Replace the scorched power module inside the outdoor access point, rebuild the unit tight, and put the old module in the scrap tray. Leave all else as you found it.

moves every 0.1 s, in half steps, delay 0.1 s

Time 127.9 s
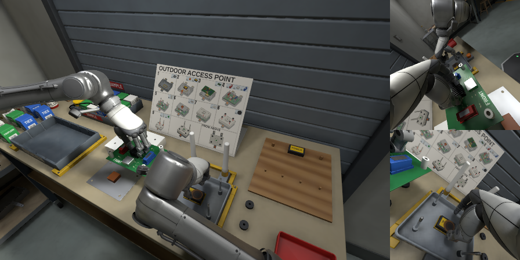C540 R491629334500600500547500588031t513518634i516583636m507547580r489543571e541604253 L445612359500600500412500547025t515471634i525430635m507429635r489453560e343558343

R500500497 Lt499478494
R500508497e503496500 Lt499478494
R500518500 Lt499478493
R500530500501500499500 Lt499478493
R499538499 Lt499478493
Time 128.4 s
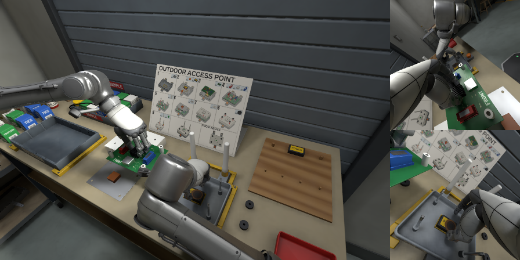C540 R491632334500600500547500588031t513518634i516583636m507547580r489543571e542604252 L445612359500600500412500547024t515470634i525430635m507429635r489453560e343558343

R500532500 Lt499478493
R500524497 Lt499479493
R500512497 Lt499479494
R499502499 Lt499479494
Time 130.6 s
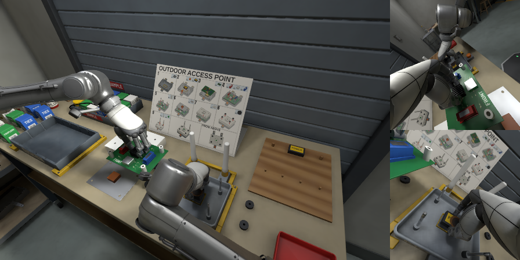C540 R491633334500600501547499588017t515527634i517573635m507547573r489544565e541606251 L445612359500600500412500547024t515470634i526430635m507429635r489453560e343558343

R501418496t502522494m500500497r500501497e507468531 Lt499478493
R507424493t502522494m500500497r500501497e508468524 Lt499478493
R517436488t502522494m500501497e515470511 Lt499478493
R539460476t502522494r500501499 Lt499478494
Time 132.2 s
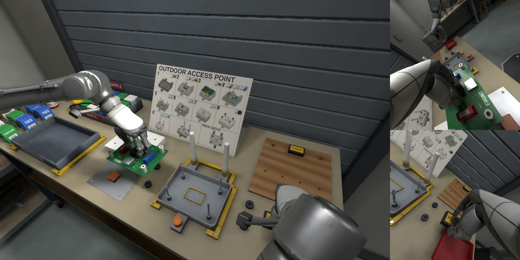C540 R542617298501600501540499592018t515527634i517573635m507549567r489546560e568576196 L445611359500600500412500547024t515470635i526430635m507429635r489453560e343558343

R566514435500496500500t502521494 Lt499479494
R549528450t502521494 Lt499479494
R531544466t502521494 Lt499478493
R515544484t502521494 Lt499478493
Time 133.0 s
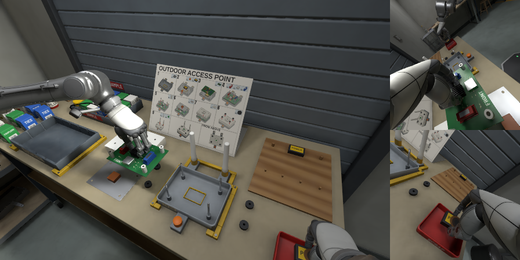C540 R556628286501600501538499592018t515527634i517573635m507549567r489546560e564568174 L445612359500600500412499547024t515470635i526430635m507429635r489453560e343558343

Rt501521494 Lt499478493
Rt501521494 Lt499478493
Rt501521494 Lt499478493
Rt501521494 Lt499478494
Rt501521494 Lt499478494
Rt501521494 Lt499478493
Rt501521494 Lt499478493
R499498499t501521494 Lt499478493
R498506496499498501500t501521494 Lt499478493
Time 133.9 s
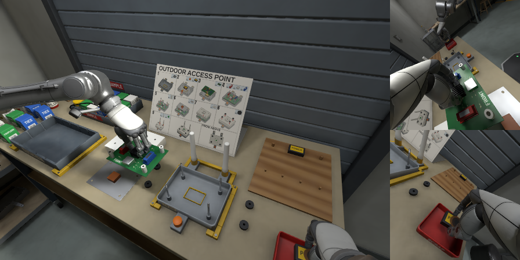C540 R556628286501600501538499592018t515527634i517573635m507549567r489546560e564568174 L445612359500600500412499547024t515471635i526430635m507430635r489453560e343558343

R500518494t501521494 Lt499478493
R498530496t501521494 Lt499478493
R497536497501500501500t501521494 Lt499478493
R497532497t501521494 Lt499478493
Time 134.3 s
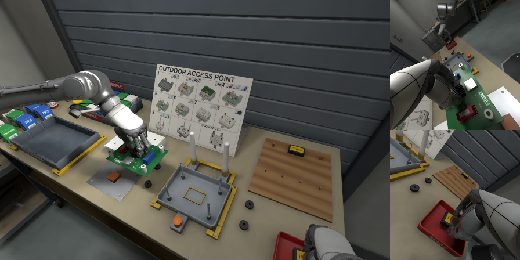C540 R556634285500600500537500593018t515527634i517573635m507549567r489546560e563571174 L445612359500600500412499547024t515470635i526430635m507430635r489453560e343558343

R497524497t501521494i503479493 Lt499478493
R497516497t501521494 Lt499478493
R499510499t501521494 Lt499478493
Rt501521494 Lt499478493
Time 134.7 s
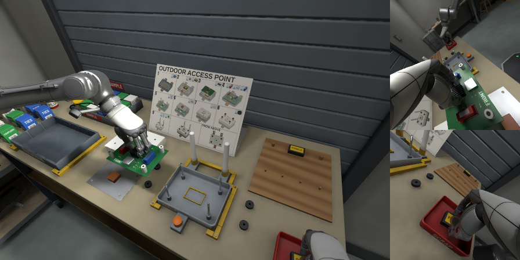C540 R557639285500600500537500593018t515527634i517573635m507549567r489546560e562576174 L445612359500600500412499547024t515470634i526430635m507430635r489453560e343558343

Rt501521494 Lt499478494
Rt501522494 Lt499478494
Rt501522494 Lt499478493
Rt501517496i501485496 Lt499478493
Rt500506499i500495499 Lt499478493
Rt500499500i501500500 Lt499478493
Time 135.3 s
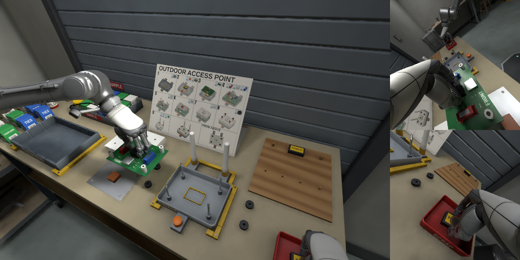C540 R556639285500600501537500593018t515526634i517573635m507549567r489546560e562577174 L445612359500600500412499547024t515471635i526430635m507430635r489453560e343558343

Ri501500500 Lt499478493
Rt500499500i501500500 Lt499478493
Ri500501500 Lt499478493
Rt500497500i500503500 Lt498478493
Rt499494500i499507500m500499504r500499503 Lt498478493
Rt499495500i499506500m500498507r500498506 Lt498478493
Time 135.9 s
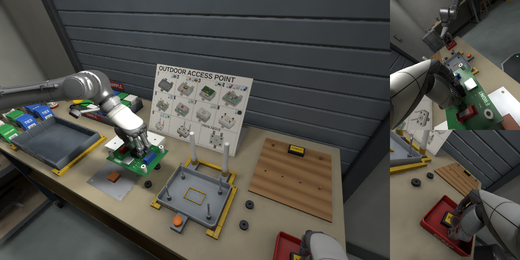C540 R556639285500600501537500593024t514523634i518577636m507549567r489546560e562577174 L445612359500600500412499547024t515471634i526430635m507430635r489453560e343558343

Rt500498500m500498508r500498508 Lt498478493
Rm500499508r500498507 Lt498478493
Rr500499505 Lt498478493
Rm500500504r500500503 Lt498478493
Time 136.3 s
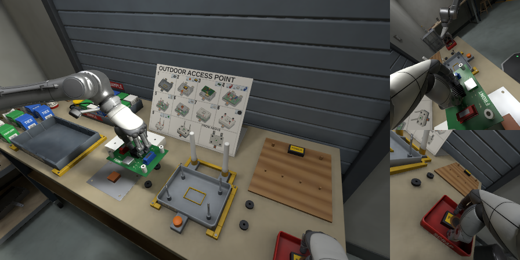C540 R556639285500600501537500593028t514520634i517582636m507546577r489543569e562577174 L445612359500600500412499547024t515471634i526430635m507430635r489453560e343558343

Lt498478493
R497494497 Lt498479493m499511495
R497484497 Lt498479493
R497472500 Lt498478494
R497456500 Lt498478494m500510496
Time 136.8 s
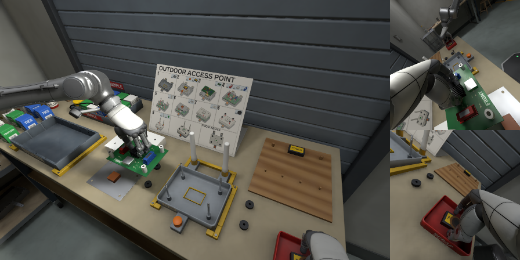C540 R556638285500600501537500593028t514520634i517582636m507547580r489544571e562576173 L445612359500600500412499547024t515471634i526430635m507430635r489453560e343558343

R499444501e516450509 Lt498478494
R503446514500502500500 Lt498478493
R511454535 Lt498478493
R522474561500502500500 Lt498478493
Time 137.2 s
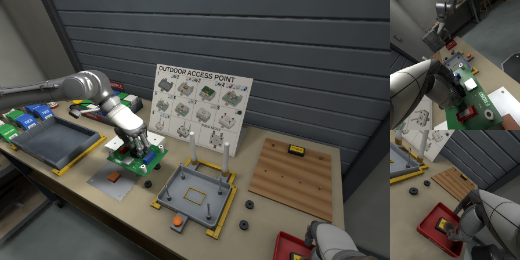C540 R557628286500600501538499592028t514520634i517582636m507547580r489544571e565567175 L445611359500600500412499547024t515471634i526430635m507430635r489453560e343558343

R529490584500504500500 Lt498478493
R532500595500504500500 Lt498478493
R532500598 Lt498478493
R532500598501502499500 Lt498478493
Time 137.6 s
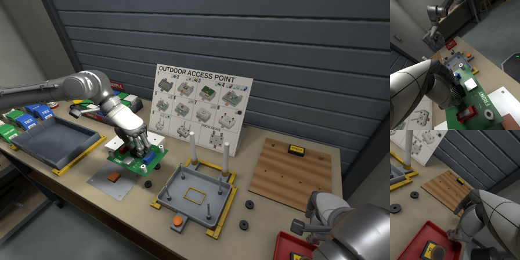C540 R563626303499600500540500592028t514520634i517582636m507547580r489544571e568573191 L446612359499600500412499547024t515471634i526430635m507430635r489453560e343558343

R532500598501504499500 Lt498478493
R532502598501504499500 Lt498478493
R532502598501504499500 Lt498478493
R533502599 Lt498478493
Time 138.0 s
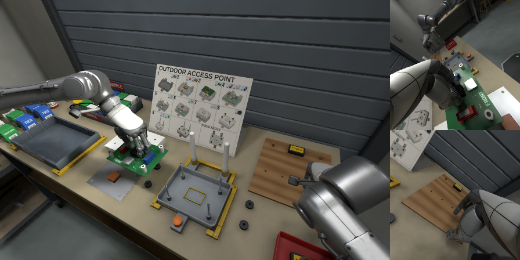C540 R571626325499600499542501591028t514520634i517582636m507547580r489544571e567581213 L445611359499600500412499547024t515471634i526430635m507430635r489453560e343558343

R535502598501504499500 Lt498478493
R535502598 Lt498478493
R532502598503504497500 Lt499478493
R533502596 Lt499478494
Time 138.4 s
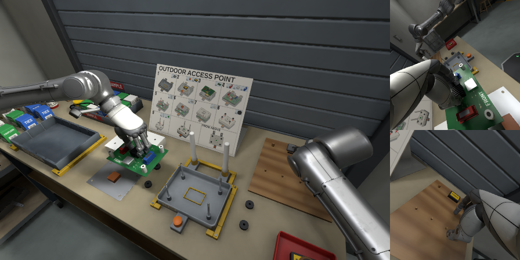C540 R579627347498600499544502590028t514520634i517582636m507547580r489544571e562583235 L445612359499600500412499547024t515471634i526430635m507430635r489453560e343558343

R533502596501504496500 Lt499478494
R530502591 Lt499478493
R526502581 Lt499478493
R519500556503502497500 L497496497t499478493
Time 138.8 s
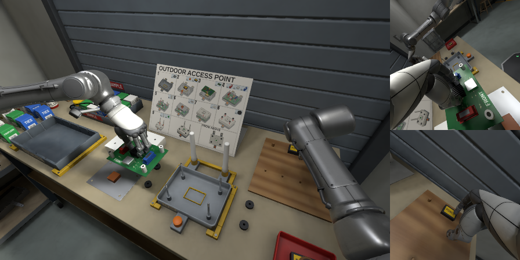C540 R587628368499600499546502589028t514520634i517582636m507547580r489544571e552580260 L445612359499600500412499547024t515471634i526430635m507430635r489453560e343558343

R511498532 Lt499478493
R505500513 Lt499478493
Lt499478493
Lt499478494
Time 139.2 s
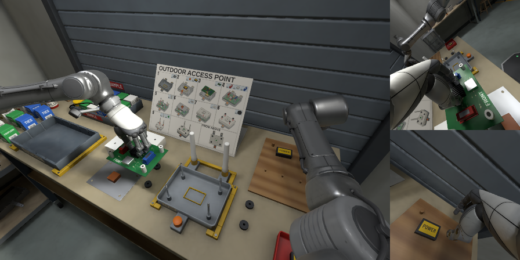C540 R590628377499600500547501588028t514520634i517582636m507547580r489544571e545576273 L445611359500600500412500547024t515471634i526430635m507430635r489453560e343558343

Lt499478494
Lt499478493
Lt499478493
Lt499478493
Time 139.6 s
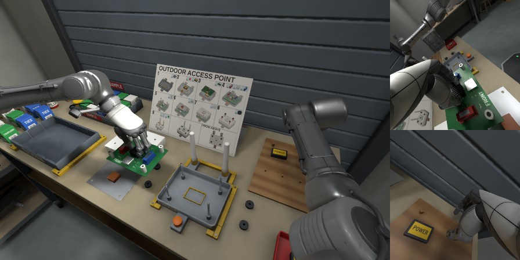C540 R590629377500600500547500588028t514520634i517582636m507547580r489544571e545576272 L445611359500600500412500547024t515471634i526430635m507430635r489453560e343558343

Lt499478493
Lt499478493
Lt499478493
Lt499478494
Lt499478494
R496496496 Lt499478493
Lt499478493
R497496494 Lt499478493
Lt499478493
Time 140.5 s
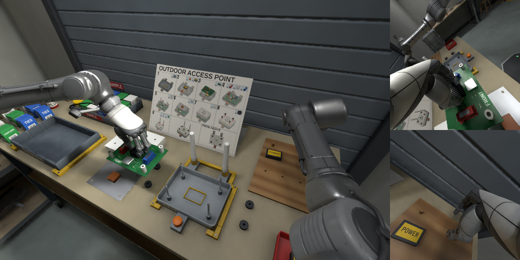C540 R590629377500600500547500588028t514520634i517582636m507547580r489544571e545576272 L445611359500600500412500547024t515471634i526430635m507430635r489453560e343558343

Lt499478493
Lt499478493
R496488496 Lt499478493
R494476497 Lt499478493
R484468493500498500500 Lt499478493
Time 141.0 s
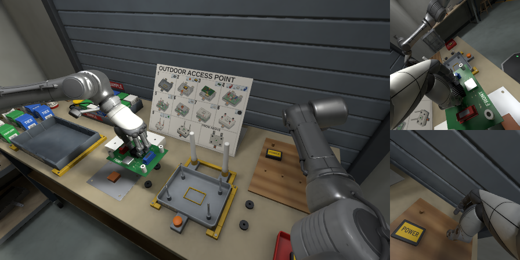C540 R590628377500600500547500588028t514520634i517582636m507547580r489544571e545576272 L445611359500600500412500547024t515471634i526430635m507430635r489453560e343558343

R464466491500496500500 Lt499478493
R440472488500494500500e518506475 Lt499478493
R414486483500494500500e516518471 Lt499478493
R413502482499494501500e506524476 Lt499478493
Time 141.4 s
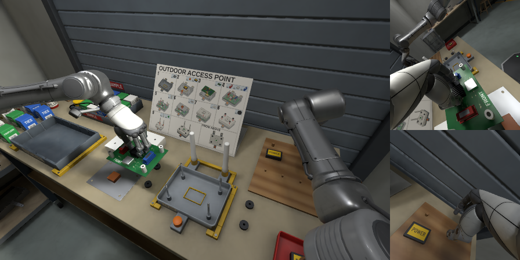C540 R583622376500600500544500590028t514520634i517582636m507547580r489544571e549577267 L445611359500600500412500547024t515471634i526430635m507430635r489453560e343558343

R426518486499494501500 Lt499478493
R452526490 Lt499478493
R477530495499496501500 Lt499478493
R491524497 Lt499478493
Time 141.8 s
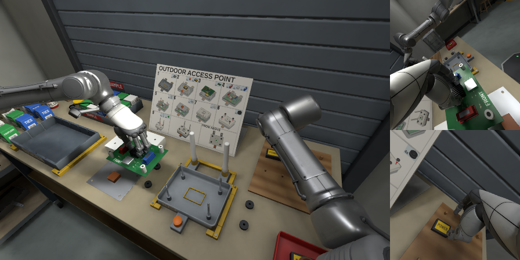C540 R568625373501600500541500591028t514520634i517582636m507547580r489544571e550582261 L445611359500600500412500547024t515471634i526430635m507430635r489453560e343558343

R497510497 Lt499478493
Lt499478493
Lt499478493
Lt499478493
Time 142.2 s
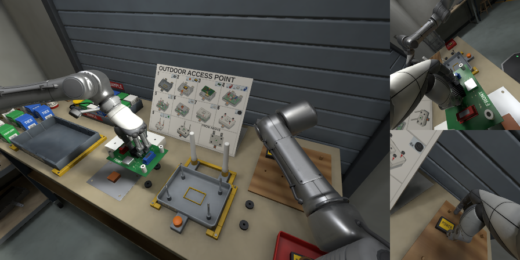C540 R567628373500600499540501592028t514520634i517582636m507547580r489544571e550584261 L445611359500600500412500547024t515471634i526430635m507430635r489453560e343558343

Lt499478493
Lt499478493
Lt499478493
Lt499478493
Lt499478493
Lt499478493
R499502499t500498500i500502500 Lt499478493
R499512499 Lt499478493
R497524497 Lt499478493
R498536496501498499500 Lt499478493
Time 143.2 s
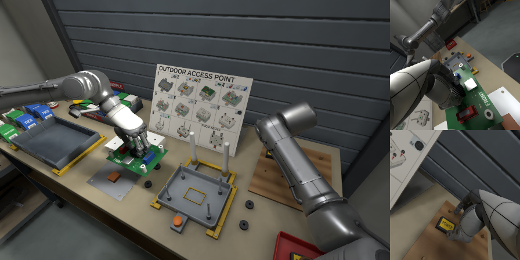C540 R567630373500600499540501592030t513519634i517583636m507547580r489544571e549584261 L445611359500600500412500547024t515471634i526430635m507430635r489453560e343558343

R498536496 Lt499478493
R498528496 Lt499478493
R499516499 Lt499478493
Lt499478493
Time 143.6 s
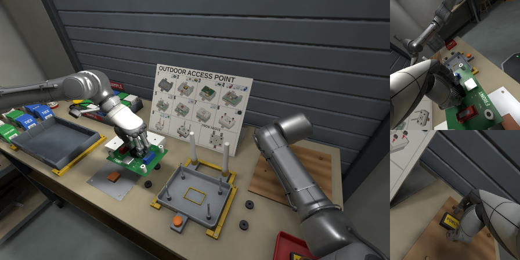C540 R567637373500600500539500592031t513518634i517584636m507547580r489544571e548588261 L445611359500600500412500547024t515471634i526430635m507430635r489453560e343558343

Lt499478493
Lt499478493
Lt499478493
R497498497 Lt499478493
Rt500502500i499498500 Lt499478493
Rt501505500i500495500 Lt499478493
Rt501505500i500495500 Lt499478493
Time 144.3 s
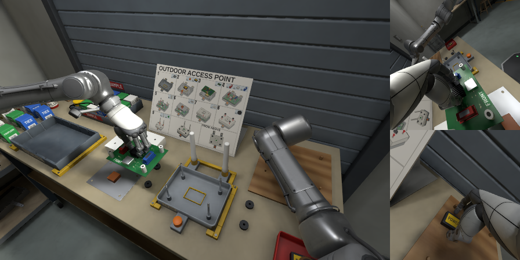C540 R567638373500600500539500592030t513518634i516583636m507547580r489544571e547588261 L445611359500600500412500547024t515471634i526430635m507430635r489453560e343558343

Rt501504500i500495500 Lt499478493
Rt501504500i500495500 Lt499478493
Ri500495500 Lt499478493
Rt501504500i500494500 Lt499478493
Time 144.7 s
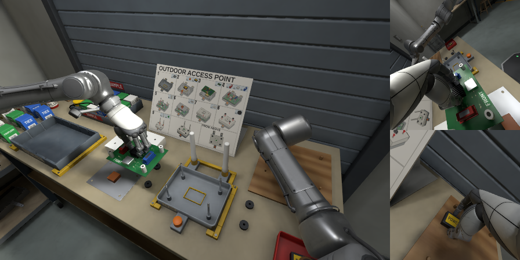C540 R567638373500600500539500592022t514524634i516577636m507547580r489544571e547588261 L445611359500600500412500547024t515471634i526430635m507430635r489453560e343558343

Rt500498500i500494500 Lt499478493
Rt500507499i500493498m500500499 Lt499478493
Rt501516497i502486496m500500497r500500497 Lt499478493
R500496497t502524494i503481494m500500496 Lt499478493
